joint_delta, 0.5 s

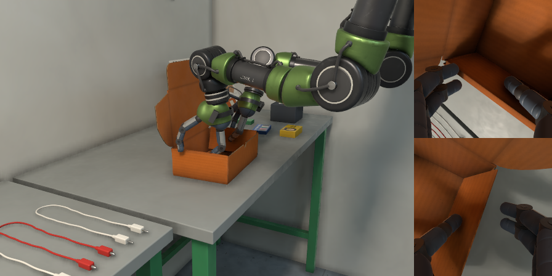R joints -13 1 97 22 -85 60, 548 -105 75, 55 -11 -83, 46 -79 41, 49, tips 0 -36 146, 12 30 146, -12 30 146. L joints -13 8 91 8 -109 38, 537 137 74, 43 17 -89, -82 -35 -46, 57, tips 0 37 145, 12 -39 146, -12 -35 147. Torso joints 710. Base. Camera 39 954 387, 47 -84 -28, -87 -49 -1

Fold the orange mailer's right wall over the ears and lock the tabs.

R415567449306324357507t500498498i500506500m500506500 L511522440514495493485t500500500i500535496m500500500 T498 B500500500
